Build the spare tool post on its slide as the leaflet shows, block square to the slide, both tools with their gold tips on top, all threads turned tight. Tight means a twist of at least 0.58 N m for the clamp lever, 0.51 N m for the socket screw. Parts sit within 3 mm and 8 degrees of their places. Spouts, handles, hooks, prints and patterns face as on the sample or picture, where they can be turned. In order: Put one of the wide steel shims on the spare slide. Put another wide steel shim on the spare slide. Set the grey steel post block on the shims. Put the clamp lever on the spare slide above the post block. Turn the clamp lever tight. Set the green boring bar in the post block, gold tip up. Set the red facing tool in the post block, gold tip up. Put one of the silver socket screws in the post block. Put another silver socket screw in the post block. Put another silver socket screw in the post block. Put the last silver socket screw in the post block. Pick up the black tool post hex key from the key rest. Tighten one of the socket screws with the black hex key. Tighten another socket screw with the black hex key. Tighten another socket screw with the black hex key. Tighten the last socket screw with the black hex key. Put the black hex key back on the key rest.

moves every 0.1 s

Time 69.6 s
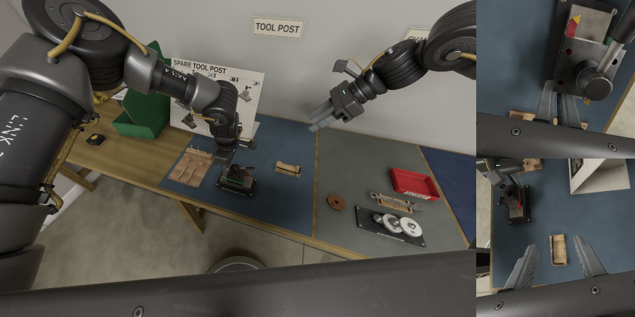C552 R560584351444582513522500597050e642535297 L494629339500600501466501406006e446523321 E496551

hold
L499500498499501500510
L499500498499501500508
hold
hold
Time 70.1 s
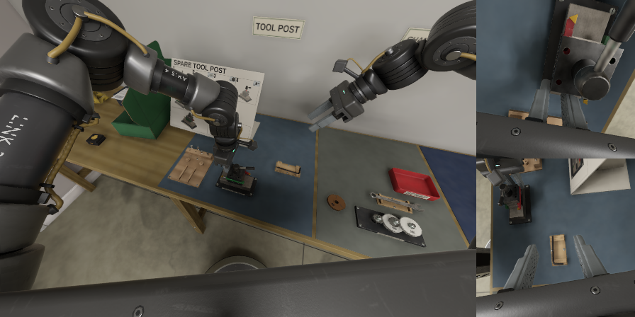C552 R560584351444582513522500597050e642535298 L494629339500600500466500406014e446523322 E496551

hold
hold
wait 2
L499494501
L497488503500498500505
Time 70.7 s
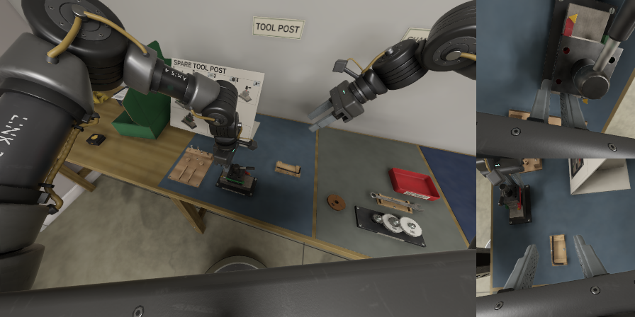C552 R560584351444582513522500597050e642535298 L494629339500600500466500406014e446523321 E496551

L492485508500490500500
L485485513500479500500
L479487518500465500500
L476491521500456500500
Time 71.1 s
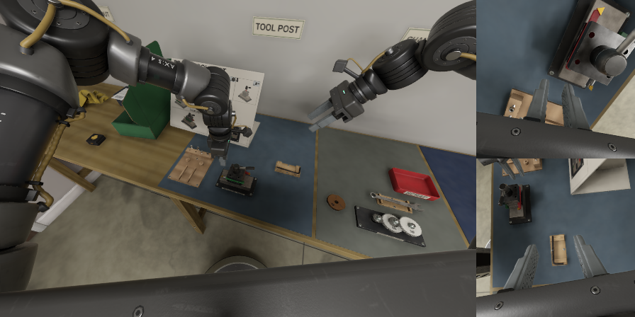C552 R560584351444582513522500597050e642535298 L488623344500600500494500400019e440520321 E496551

L475495522500452500500
L476496522500450501500
L478497520500450500500
L479499519500450500500
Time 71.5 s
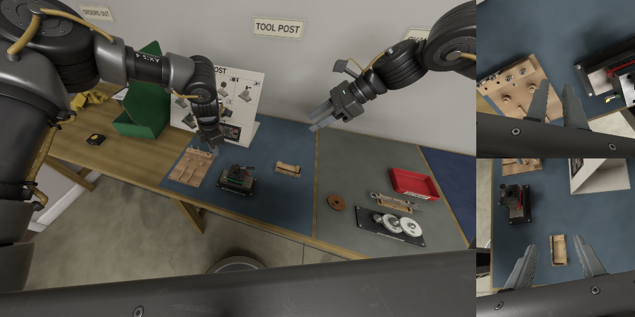C552 R560584351444582513522500597050e642535298 L479621353500600500561500420019e431524322 E496551

L478500518500450500500e487509502
L478501518500451501500
L478501519500451501500
L478503520500451500500
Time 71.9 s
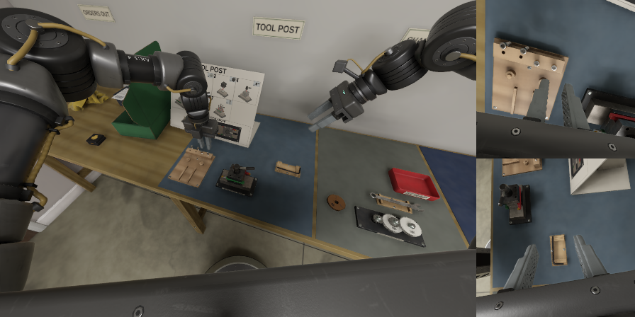C552 R560584351444582513522500597050e642535298 L470621361500600500598500480019e426529323 E496551

L478504520501456500500
L479506518500462500500
L482507515500470500500
L486508512500478500500
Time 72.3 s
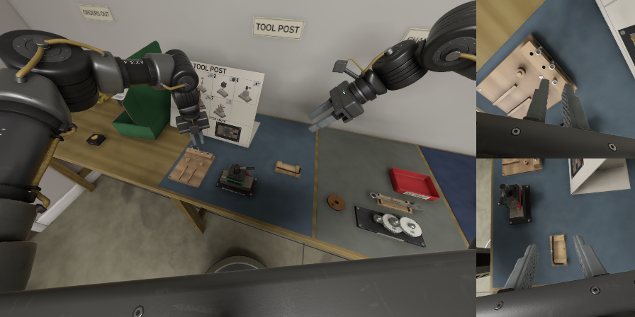C552 R560584351444582513522500597050e642535298 L461623369500600500594500535019e423535324 E496551

L491508507500486501500
L496507503500491500500
L499504501
L500501501501499500500
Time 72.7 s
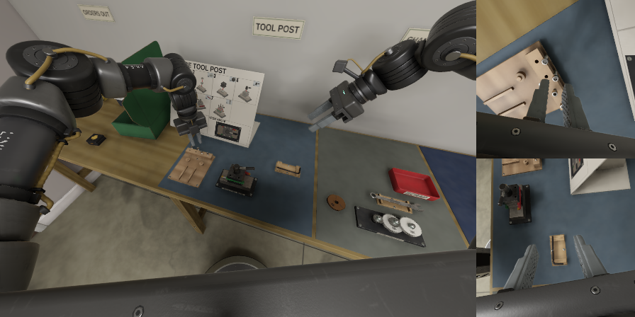C552 R560584351444582513522500597050e642535298 L458626371500600500587500549019e422538325 E496551

L500500500
hold
L500501500
L500509500
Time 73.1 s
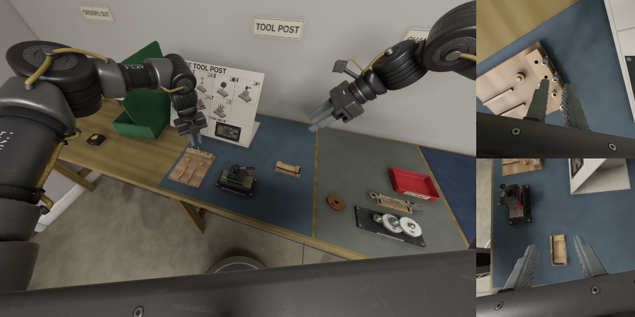C552 R560584351444582513522500597050e642535298 L459626371500600500587500549019e422538325 E496551

L500518499
L500521499
L500518500
L500511500
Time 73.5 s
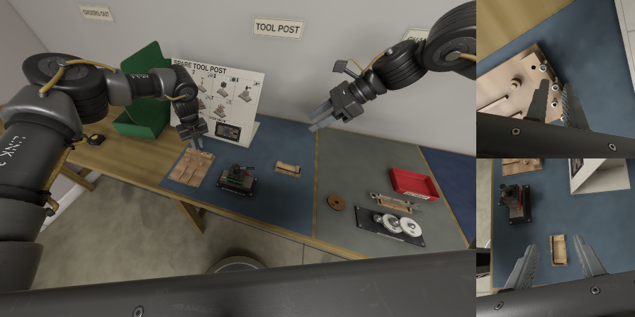C552 R560584351444582513522500597050e642535298 L459634371500600500587500549019e423543325 E496551

hold
hold
L500500499500500500481
hold
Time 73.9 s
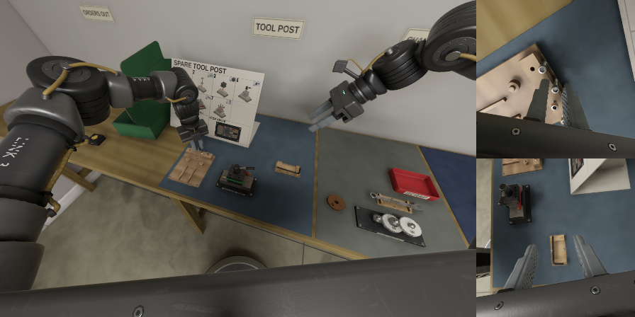C552 R560584351444582513522500597050e642535298 L459635371500600500587500549017e423544326 E496551

hold
hold
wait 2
L500494500
L500487500
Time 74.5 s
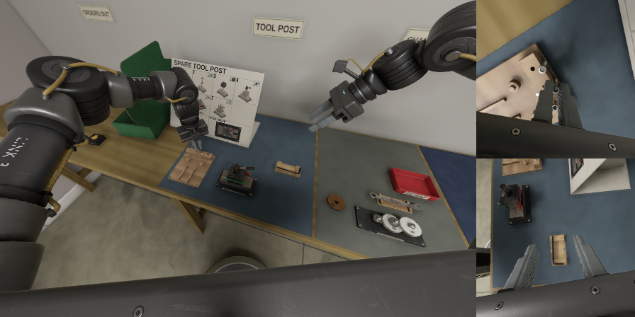C552 R560584351444582513522500597050e642535298 L459634370500600500587500549008e423544325 E496551

L500482500
L501481499
L507480494500502500500
L516478487500504500500e504479497
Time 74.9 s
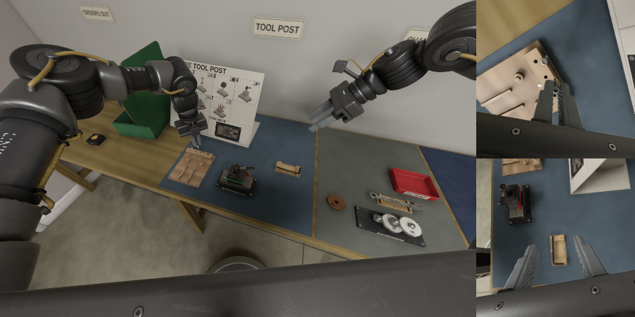C552 R560584351444582513522500597050e642535298 L460627370500600500588500548008e422539325 E496551

L529476477500508500500e511472496
L538477469499511500500e515471495
L543480465499511500500e518480497
L544482464500510500500e519485498
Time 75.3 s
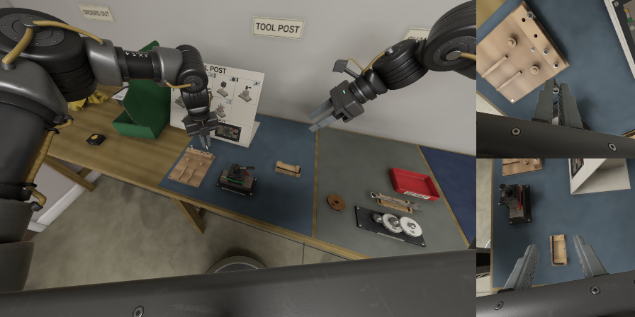C552 R560584351444582513522500597050e642535298 L474617358500600500593500536008e428528323 E496551

L542486465500507500500e520488498
L540489468e524487497
L536492472e525486496
L531495475e522490497
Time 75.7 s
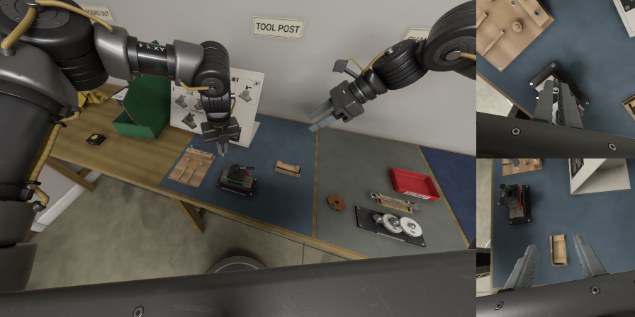C552 R560584351444582513522500597050e642535298 L491612345500600501595500530008e438522322 E496551

L524499479e517498499
L518503484e513502500
L511505491e509503500
L506506496
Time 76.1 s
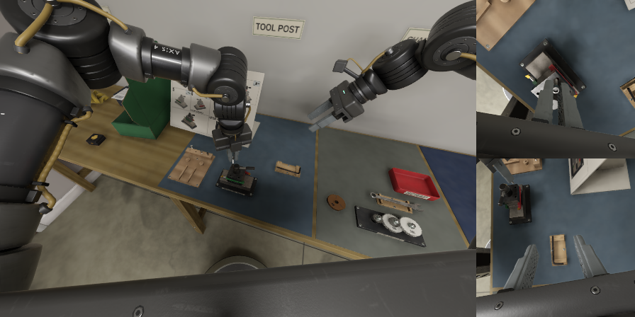C552 R560584351444582513522500597050e642535298 L499613338500600500595500530008e444522321 E496551

L503504498
L501501499500501500500
hold
hold
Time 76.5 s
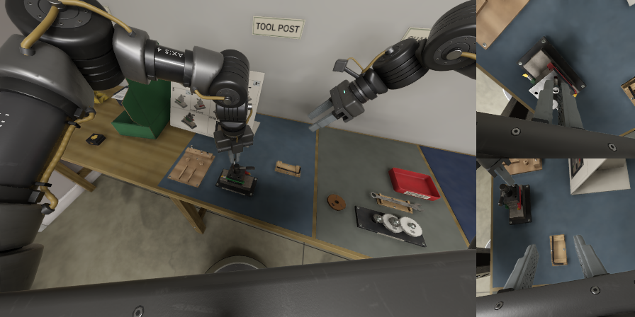C552 R560584351444582513522500597050e642535298 L500614337500600500596500529008e444522322 E496551

L499502500
L499505501
L499507501
L500507500
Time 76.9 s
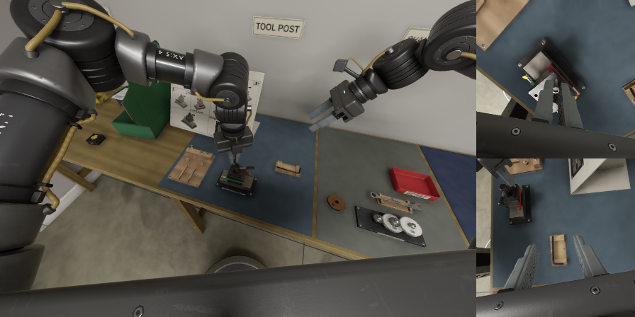C552 R560584351444582513522500597050e642535298 L499615338500600500596500529008e444523322 E496551

hold
L500504499
L500504500499500500500
hold
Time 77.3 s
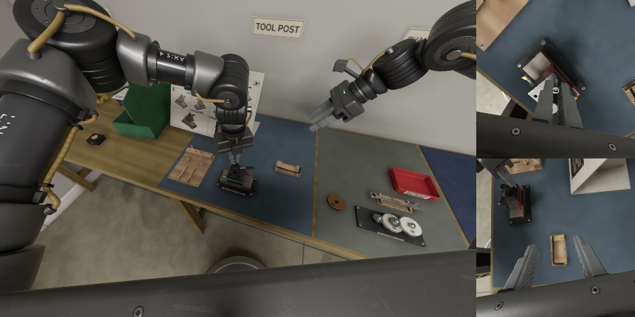C552 R560584351444582513522500597050e642535298 L500616338500600501596500529008e444524322 E496551

hold
L500501499
L500498499
hold
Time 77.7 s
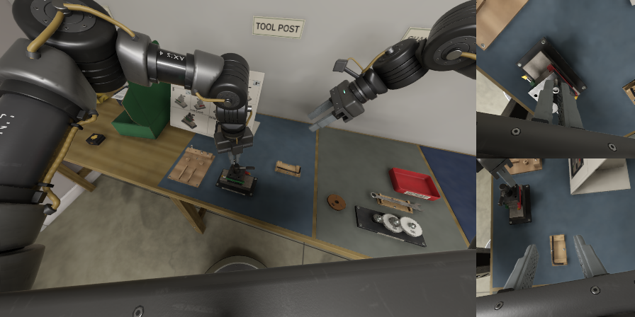C552 R560584351444582513522500597050e642535297 L500615337500600500596500529008e444524322 E496551

hold
L500502500
L500505500
L500505500
